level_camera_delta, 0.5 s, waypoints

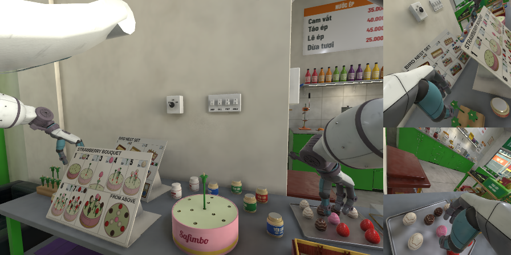R 495 357 622, 0 100 1, 96 0 29, 44, tips 22 25 153, 34 90 154, 9 90 154. L -617 240 925, 1 100 0, -92 1 -40, 32, tips 21 -32 154, 33 -84 155, 9 -84 155. Base. Camera 417, 0 9 100, 100 2 0

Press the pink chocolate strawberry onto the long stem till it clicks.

R500526499500500500492t500504500i500496500m500496500 L500500500500500500501t500500499i500500500m500500500 B500500500
